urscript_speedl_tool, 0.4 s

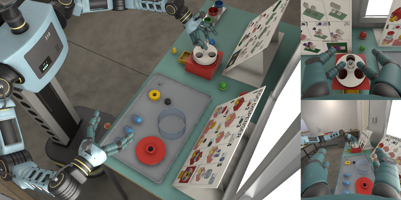R -171 730 383, 52 7 85, 84 13 -53, 112, tips 19 -66 131, 19 66 131, -19 66 131, -19 -66 131. L 200 877 887, 68 60 -42, -53 0 -85, 83, tips 19 56 130, 19 -42 132, -19 -21 129, -19 23 129. Base. Camera 1061, -6 83 55, 100 7 0

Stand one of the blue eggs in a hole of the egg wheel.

speedl(in_tool([0.000, 0.000, 0.000, 0.00, 0.00, 0.00]), a=5) # right
rq_move(0) # right
set_thumb([0.000, 0.000, 0.000]) # right
set_index([0.000, 0.000, 0.000]) # right
set_middle([0.000, 0.000, 0.000]) # right
set_ring([0.000, 0.000, 0.000]) # right
speedl(in_tool([-0.001, 0.001, 0.002, 0.00, 0.00, 0.00]), a=5) # left
rq_move(0) # left
set_thumb([0.000, 0.036, -0.013]) # left
set_index([0.000, -0.038, -0.009]) # left
set_middle([0.000, -0.005, 0.002]) # left
set_ring([0.000, 0.003, 0.002]) # left
set_base([0.000, 0.000, 0.000])
